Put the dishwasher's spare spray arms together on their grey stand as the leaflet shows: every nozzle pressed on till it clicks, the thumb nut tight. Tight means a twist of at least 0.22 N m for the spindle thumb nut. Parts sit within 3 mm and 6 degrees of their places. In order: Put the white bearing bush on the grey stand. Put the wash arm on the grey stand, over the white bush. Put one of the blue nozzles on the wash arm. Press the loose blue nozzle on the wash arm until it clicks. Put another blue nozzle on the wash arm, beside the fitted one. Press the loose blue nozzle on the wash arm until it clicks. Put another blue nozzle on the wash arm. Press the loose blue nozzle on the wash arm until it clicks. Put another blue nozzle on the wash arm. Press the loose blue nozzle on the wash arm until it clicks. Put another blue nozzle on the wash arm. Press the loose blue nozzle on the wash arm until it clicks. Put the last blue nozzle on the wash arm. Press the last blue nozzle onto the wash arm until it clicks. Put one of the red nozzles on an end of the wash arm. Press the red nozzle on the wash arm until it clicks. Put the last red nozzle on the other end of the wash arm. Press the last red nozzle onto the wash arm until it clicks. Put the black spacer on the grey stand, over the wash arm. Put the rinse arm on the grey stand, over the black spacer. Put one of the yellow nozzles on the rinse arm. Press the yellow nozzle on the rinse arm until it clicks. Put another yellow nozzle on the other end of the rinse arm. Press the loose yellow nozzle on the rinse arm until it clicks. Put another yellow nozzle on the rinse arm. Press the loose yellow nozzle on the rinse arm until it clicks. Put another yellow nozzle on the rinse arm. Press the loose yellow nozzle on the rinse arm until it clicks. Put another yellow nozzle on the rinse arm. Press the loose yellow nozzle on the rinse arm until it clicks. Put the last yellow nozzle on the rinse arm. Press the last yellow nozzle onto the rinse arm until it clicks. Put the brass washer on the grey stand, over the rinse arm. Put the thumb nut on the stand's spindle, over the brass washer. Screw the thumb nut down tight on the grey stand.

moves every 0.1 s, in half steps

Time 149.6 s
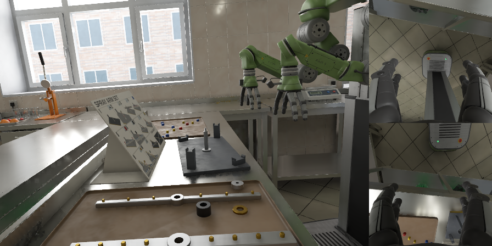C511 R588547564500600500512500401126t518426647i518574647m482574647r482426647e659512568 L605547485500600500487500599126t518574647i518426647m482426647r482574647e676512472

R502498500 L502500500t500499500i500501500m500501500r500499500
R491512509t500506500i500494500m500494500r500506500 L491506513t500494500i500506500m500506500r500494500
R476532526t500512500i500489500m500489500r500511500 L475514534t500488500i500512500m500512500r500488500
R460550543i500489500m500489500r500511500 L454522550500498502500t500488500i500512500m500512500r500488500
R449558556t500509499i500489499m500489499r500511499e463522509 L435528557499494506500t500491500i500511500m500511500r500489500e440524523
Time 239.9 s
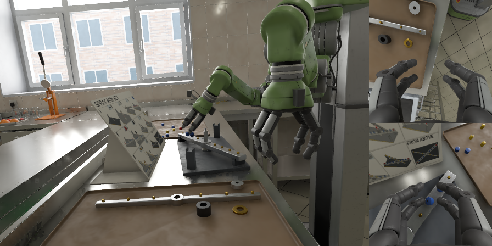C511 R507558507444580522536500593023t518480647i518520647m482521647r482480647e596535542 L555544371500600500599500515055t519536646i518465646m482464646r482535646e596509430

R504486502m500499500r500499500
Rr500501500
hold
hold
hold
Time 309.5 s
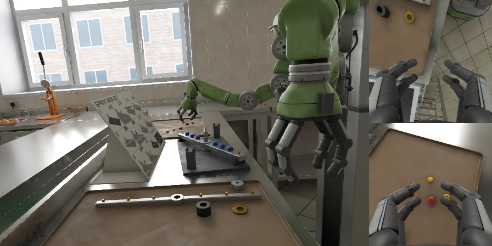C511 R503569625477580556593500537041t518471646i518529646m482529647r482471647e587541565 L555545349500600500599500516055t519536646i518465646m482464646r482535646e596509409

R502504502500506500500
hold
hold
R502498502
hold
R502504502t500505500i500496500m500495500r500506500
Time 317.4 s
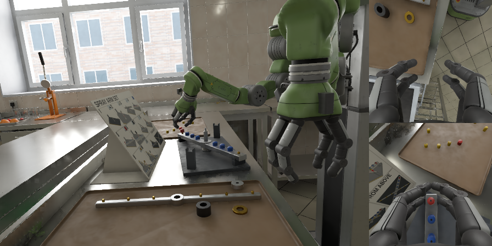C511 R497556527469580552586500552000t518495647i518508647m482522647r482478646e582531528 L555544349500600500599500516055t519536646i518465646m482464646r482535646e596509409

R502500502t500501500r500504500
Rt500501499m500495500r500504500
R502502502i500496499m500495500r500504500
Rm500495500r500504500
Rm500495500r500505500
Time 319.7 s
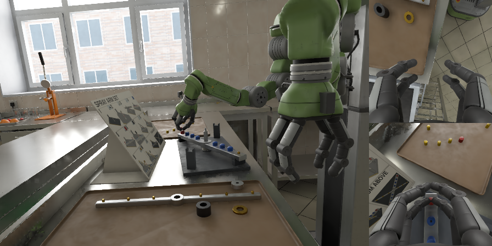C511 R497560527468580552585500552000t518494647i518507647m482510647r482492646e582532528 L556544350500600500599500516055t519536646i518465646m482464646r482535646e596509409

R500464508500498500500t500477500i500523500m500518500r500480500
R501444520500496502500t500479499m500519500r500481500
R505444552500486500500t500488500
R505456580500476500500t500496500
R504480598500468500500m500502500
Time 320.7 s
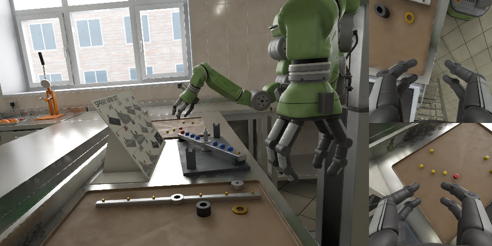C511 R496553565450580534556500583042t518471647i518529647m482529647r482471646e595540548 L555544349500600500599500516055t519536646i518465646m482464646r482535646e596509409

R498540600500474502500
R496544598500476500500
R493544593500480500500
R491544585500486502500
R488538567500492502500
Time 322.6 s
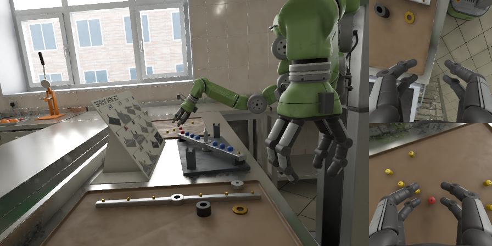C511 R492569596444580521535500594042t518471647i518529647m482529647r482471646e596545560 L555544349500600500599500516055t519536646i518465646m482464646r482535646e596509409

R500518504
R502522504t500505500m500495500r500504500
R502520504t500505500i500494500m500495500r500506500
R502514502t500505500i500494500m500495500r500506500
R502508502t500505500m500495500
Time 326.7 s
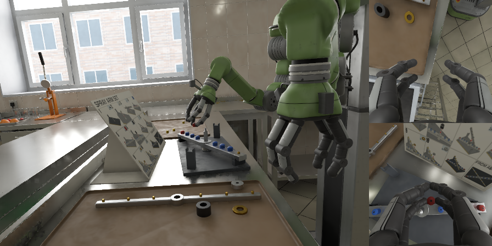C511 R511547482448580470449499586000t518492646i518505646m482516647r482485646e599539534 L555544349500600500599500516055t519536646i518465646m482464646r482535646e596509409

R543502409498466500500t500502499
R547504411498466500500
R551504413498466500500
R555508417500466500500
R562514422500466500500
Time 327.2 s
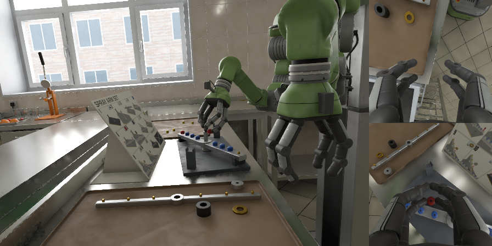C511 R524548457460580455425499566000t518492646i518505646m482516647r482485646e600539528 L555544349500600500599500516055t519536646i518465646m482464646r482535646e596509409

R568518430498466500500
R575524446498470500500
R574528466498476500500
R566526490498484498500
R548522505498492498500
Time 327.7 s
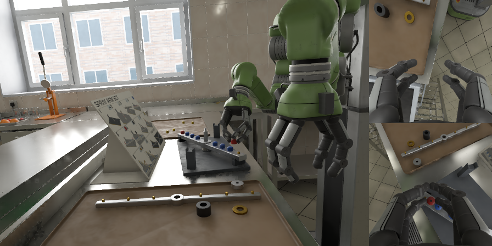C511 R543555444472580446411500546000t518492646i518505646m482516647r482485646e606542528 L555544349500600500599500516055t519536646i518465646m482464646r482535646e596509409

R526512506
hold
hold
hold
hold
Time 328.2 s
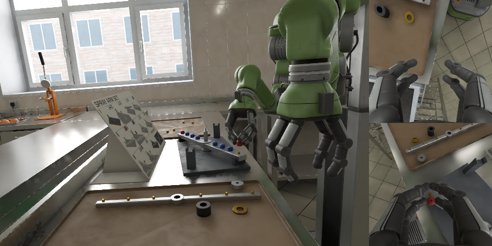C511 R546557444473580446411500545000t518492646i518505646m482516647r482485646e608543530 L555545349500600500599500516055t519536646i518465646m482464646r482535646e596509409

R502498504
R500500496
R495504484
R495508478
R495510480
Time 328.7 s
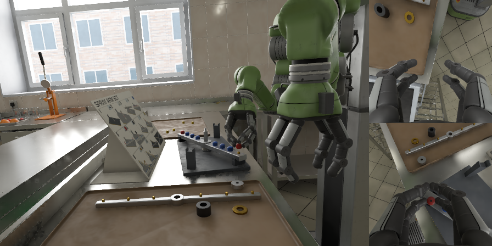C511 R545558441473580446411500545000t518492646i518505646m482516647r482485646e607543528 L555544349500600500599500516055t519536646i518465646m482464646r482535646e596509409

R495510490
R498508498
R502508502
R502508504
R502506502
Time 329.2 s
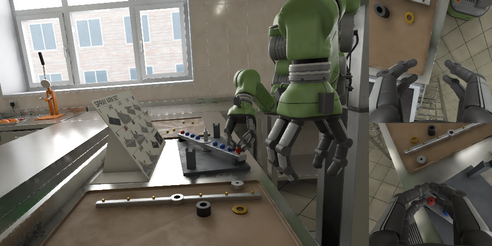C511 R545561440473580446411500545000t518492646i518505646m482516647r482485646e607544527 L555544350500600500599500516055t519536646i518465646m482464646r482535646e596509409

hold
hold
hold
hold
Rm500500499r500502499
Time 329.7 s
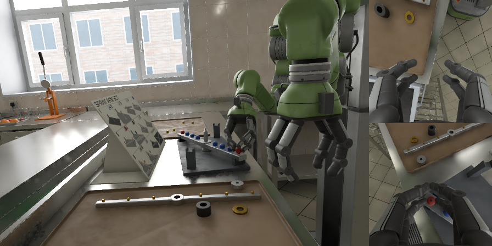C511 R545561439473580446411500545000t518492646i518505646m482516647r482485646e607544527 L555544349500600500599500516055t519536646i518465646m482464646r482535646e596509409

Rm500503499r500497499
hold
Rm500503499
Rm500505500r500496500
Rm500505501r500495501
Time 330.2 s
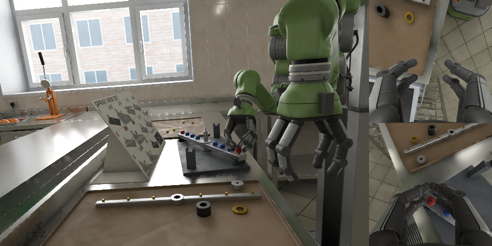C511 R545561439473580446411500545000t518492646i518505646m482521646r482482646e607544527 L555544349500600500599500516055t519536646i518465646m482464646r482535646e596509409

Rr500495501
hold
hold
Rm500501500
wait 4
R502498504
hold
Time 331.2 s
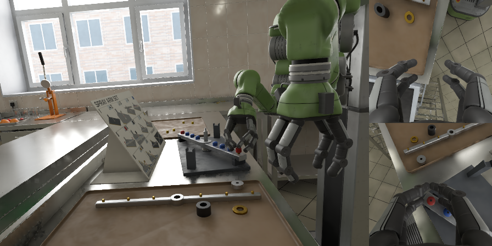C511 R545561440473580446411500545000t518492646i518505646m482524647r482478646e607544527 L555544349500600500599500516055t519536646i518465646m482464646r482535646e596509409

hold
hold
R502478502
R502462502
R502470502
hold
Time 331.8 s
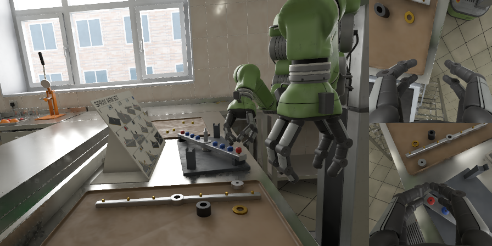C511 R545556440473579446411500545000t518492646i518505646m482525647r482478646e606542526 L555544349500600500599500516055t519536646i518465646m482464646r482535646e596509409

hold
R502498502
Rt500501501i500499501m500497500r500502500
Rt500504501m500495500r500505500
R500500502t500504500
Rm500495500r500505500
R502500502i500497499m500495500r500505500
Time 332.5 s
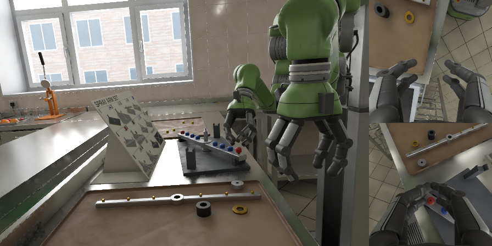C511 R544556440473580446411500545000t518494647i518507648m482519647r482483646e606542526 L555544349500600500599500516055t519536646i518465646m482464646r482535646e596509409

R502500502m500495500r500505500
R502502502m500495500r500505500
Rm500495500r500505500
Rm500495500r500505500
R502500502m500495500r500505500
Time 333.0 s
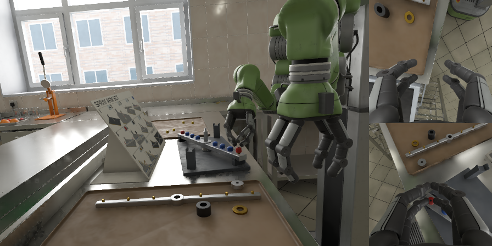C511 R544557440473580446411500545000t518494647i518507648m482512647r482490647e606542526 L555544349500600500599500516055t519536646i518465646m482464646r482535646e596509409

Rm500495500r500505500
R502500502m500495500r500505500
R502502504m500495500r500504500
R502508504t500504499i500494498m500497499r500502499
R502512504t500506497i500492496m500495497r500505497
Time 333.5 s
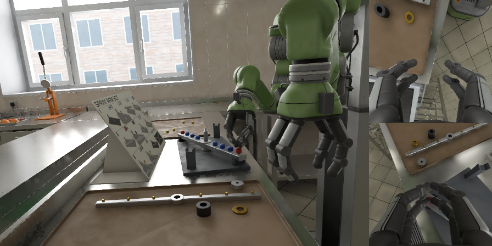C511 R545558440473579445411500545000t518494647i518507648m482507647r482494647e606543527 L555544349500600500599500516055t519536646i518465646m482464646r482535646e596509409

R502516504t500505498i500492497r500505498
R502520504t500506498i500491497r500505498
R502524504i500492497
R502526504t500505498
R502526502
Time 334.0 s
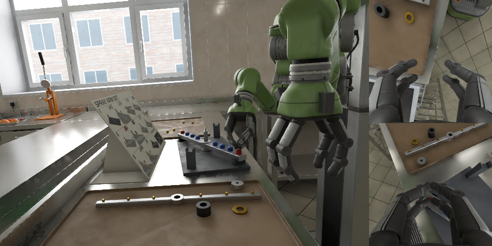C511 R545559440473579445410500545000t518494648i518506648m482508646r482495645e607544527 L556544350500600500599500516055t519536646i518465646m482464646r482535646e596509409

R502526502i500493496
hold
R502526504t500504498i500493497
Rt500504497i500493497
hold
R502524504t500503498i500494498 L498502504
R500508502t500497499i500501499m500499500r500498501 L483514515500504500500
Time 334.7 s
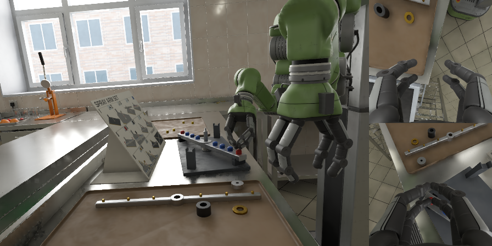C511 R545559440472579445410500545000t518494647i518506647m482509646r482495645e607544527 L555545350500600500599500516055t519536646i518465646m482464646r482535646e596510409

R498490502t500487500i500512500m500509501r500488502e498500496 L466530530500510500500e491514517
R490466501t500480500i500520500m500516501r500481502e487482487 L448540543500520500500e488512527
R476444501500502502500i500519500r500482501e489484491 L439542554500528500500e482514529
R457440517500510502500i500512500 L433542560498534500500e476522527
R440444538500516500500t500497500 L429540560498536502500
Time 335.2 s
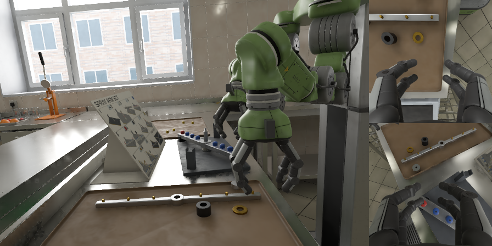C511 R537549442470579447413500549036t518474647i518525647m482524647r482476647e602539524 L539557363501600500600499492055t519536646i518465646m482464646r482535646e591514416

R433452560500522498500i500501500 L423534559500536502500
R436464578500526500500t500501500 L421532559500534502500
R443478589500528500500 L421524553500532502500
R449484595500530500500i500499500 L425516546500528502500
R454488599502530502500t500501500 L436506534500518502500
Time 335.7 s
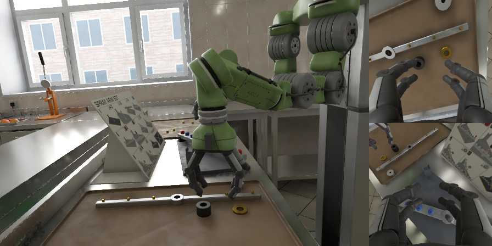C511 R520541465458579456428501569035t518474647i518526647m482525647r482475647e597537529 L517564377501600500593499463055t519536646i518465646m482464646r482535646e580517420

R458492599502530502500 L451498521500510502500
R462496600502530500500 L475494509
R464498600500530500500
R466500602500532500500 L502496502
R466502604502532500500
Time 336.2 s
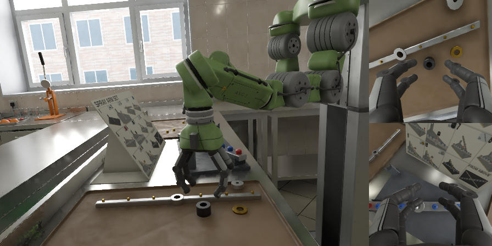C511 R510540490448579468448501585034t518475647i518525647m482525647r482475647e598538537 L512564378500600500592500461055t519536646i518465646m482464646r482535646e576516420

R468504604502530500500
R468506604502530500500
R470508606502530500500
R474510606500530502500
R476510606500530502500
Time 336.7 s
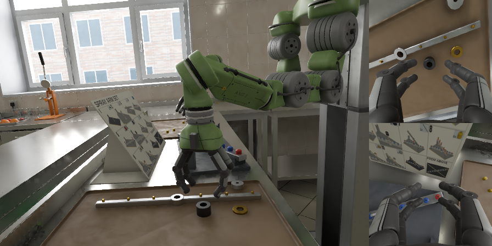C511 R500543521441579485476501597034t518475647i518525647m482525647r482475647e597539543 L512564378500600500592500461055t519536646i518465646m482464646r482535646e576516420

R478510607502530500500
R478512605502530500500
R480514605502532500500
R484516607502532500500
R486518607500530500500
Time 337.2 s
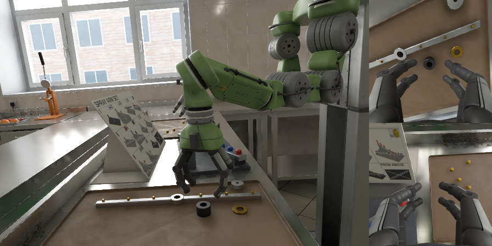C511 R494547551440580502504500600034t518475647i518525647m482525647r482475647e596540549 L512564378500600500592500461055t519536646i518465646m482464646r482535646e576516420

R490518607500530502500
R494520607502530502500 L502498502
R500524606502528500500
R508528604500528500500
R522532595500526502500
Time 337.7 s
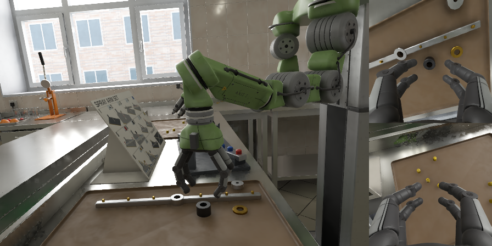C511 R494554580442580518531501595034t518475647i518525647m482525647r482475647e595542556 L512564378500600500592500461055t519536646i518465646m482464646r482535646e576516420

R533532582502524502500
R541530556502516500500
R544524530502508500500
R529514512500504500500
R510504503500502500500
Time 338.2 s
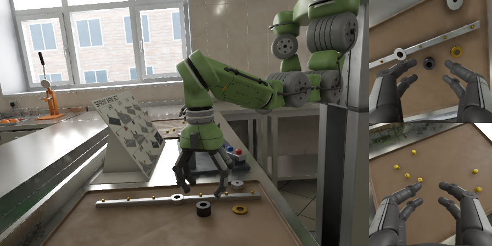C511 R502560591444579524540500592034t518475647i518525647m482525647r482475647e603546557 L512564378500600500592500461055t519536646i518465646m482464646r482535646e576516420

hold
hold
hold
hold
R504494500e500490500 L502492502
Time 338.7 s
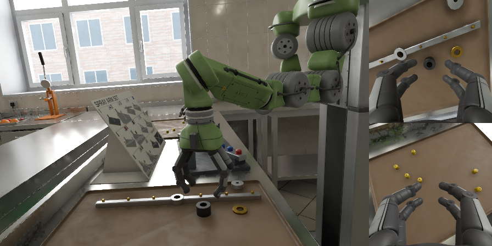C511 R502560591444579525540500591034t518475647i518525647m482525647r482475647e603546557 L512564378500600500592500461055t519536646i518465646m482464646r482535646e576516420

R502482500e502492500 L502480500e498478500
R502466500e498462500 L502464500e498462500
R502452502e498448500 L502452502e498454500
R502446502e496448500 L502446502e498450500
R502452502e496452500 L504450502e498454500
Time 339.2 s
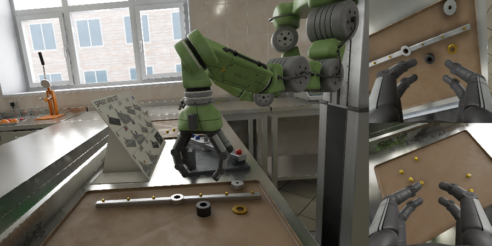C511 R502549591444579525540500591034t518475647i518525647m482525647r482475647e603536557 L512553378500600500592500461055t519536646i518465646m482464646r482535646e576506420

R502460502e500456500 L502460502e498458500
R502476500e500470500 L502476502e498472500
hold
hold
hold
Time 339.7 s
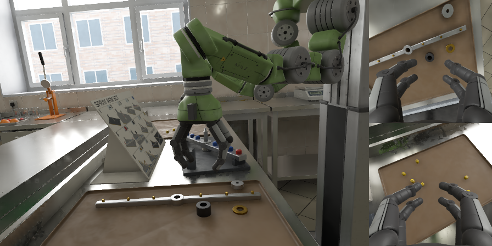C511 R502545590444579525540500591034t518475647i518525647m482525647r482475647e603530556 L512549378500600500592500461055t519536646i518465646m482464646r482535646e576500420

hold
hold
L502518500t500496500i500504500m500505500r500495500
L502540500
L502554500t500496500i500504500
L502558500498500500500i500504500m500504500r500496500
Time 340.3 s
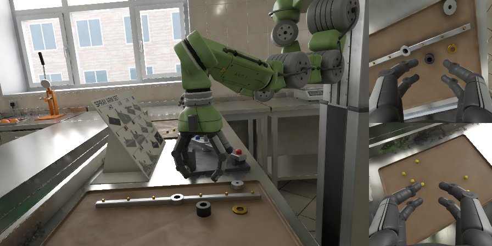C511 R502545590444579525540500591034t518475647i518525647m482525647r482475647e603530556 L512556378500600500592500461048t519532646i518468646m482468646r482531646e576505420

L504552502t500488498i500517497m500517497r500483496
L504538502t500498500i500504500m500504500r500496499
L502520502t500488498i500517496m500517496r500484496
L502504502t500505502i500492502m500492502r500508502
Lt500504501r500508502
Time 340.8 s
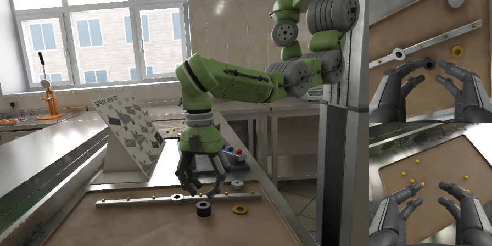C511 R502545590444579525540500591034t518475647i518525647m482525647r482475647e603530556 L512565378500600500592500461025t519523645i518481644m482481644r482519644e576509420

hold
Lt500503500
hold
hold
L500496500
hold
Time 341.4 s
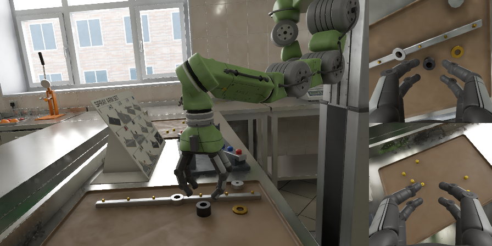C511 R502545590444579525540500591034t518475647i518525647m482525647r482475647e603530556 L512565378500600500592500461044t519530646i518470647m482470647r482529647e576509420

hold
hold
L500520500t500495500i500506500m500506500r500494500
L496540500t500489500i500512500m500512500r500489500
L496542500t500488500i500513500m500513500r500488500
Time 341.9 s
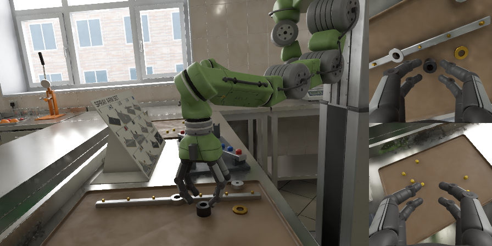C511 R502545591444579525540500591034t518475647i518525647m482525647r482475647e603530556 L511571378500600500592499461030t519523647i518477647m482477647r482523647e576511420

L500532500t500495500i500505500m500505500r500496500
L502522500t500491497i500514495m500514495r500486495
L504512502t500498500i500503500m500503500r500498500
Lt500493498i500511496m500511496r500490497
L502500502t500484493i500523489m500523489r500478490
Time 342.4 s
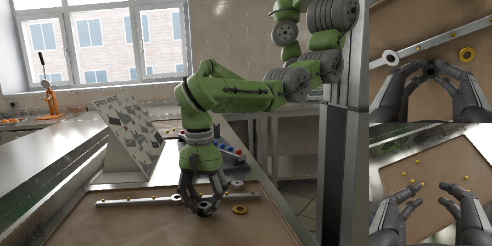C511 R502545590444579525540500591034t518475647i518525647m482525647r482475647e604530556 L511575378500600500592500461011t519515645i518488645m482488645r482513645e576513420

Lt500473485i500537476m500537476r500464477
Lt500477488i500530482m500531482r500470482
Lt499482491i500525486m500525486r500475486
Lt499486493i500522488m500522488r500478488
Lt498499499i500514493m500513493r500483492
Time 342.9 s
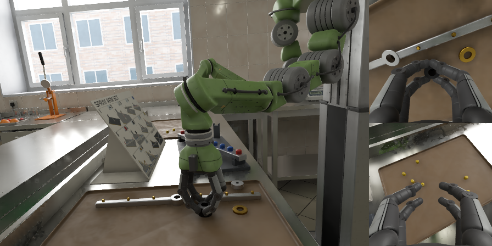C511 R502545590444579525540500591034t518475647i518525647m482525647r482475647e603530556 L511575378500600500592500461000t520504641i518492643m482493643r482512644e576513420

Lt498503501i500508496m500507496r500489495
Lt498506503i500503499m500503499r500493498
Lt498506503i500500499m500501500r500495499
Lt498506503i500499501m500500499r500496499
Lt498506503i500498501m500499500r500497499
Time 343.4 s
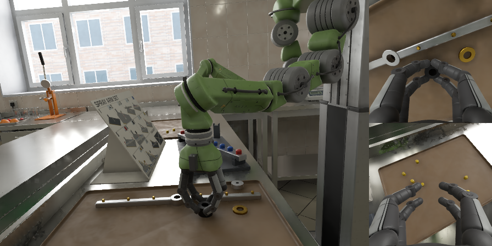C511 R502545591444579525540500591034t518475647i518525647m482525647r482475647e603530556 L511575378500600500592500461000t520508643i518492643m482491644r482514645e576513420

Lt498507502i500497501m500498500r500499499
Lt498507502i500496501m500498501r500499500
Lt498507502i500496501m500497501r500499500
L504502502t498503501i500501499m500502499r500494498
Lt498498499i500508496m500509496r500488495
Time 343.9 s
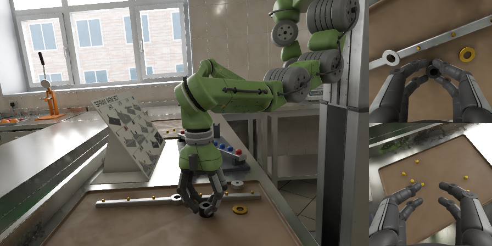C511 R502545591444579525540500591034t518475647i518525647m482525647r482475647e603530556 L511575378500600499592500461006t520511643i518489644m482489644r482516645e576513420

Lt498491497i500518492m500518492r500478491
Lt498490496i500518492m500518492r500477490
Lt498493497i500514494m500516493r500479491
Lt499496498i500510495m500512494r500482492
Lt499507501i500497500m500498499r500495497
Lt499518504i500482504m500483503r500511501
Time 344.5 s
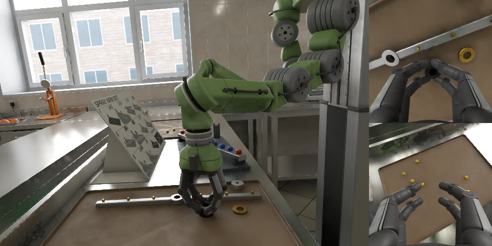C511 R502545591444579525540500591034t518475647i518525647m482525647r482475647e603530556 L511575378500600499592500461000t521508643i518493643m482492643r482514645e576513420

Lt498522504i500477504m500478504r500516502
Lt498523504i500476503m500478503r500518502
Lt498518502i500488501m500488501r500515501
Lt498513501m500496500r500511501
Lt497509501r500508501
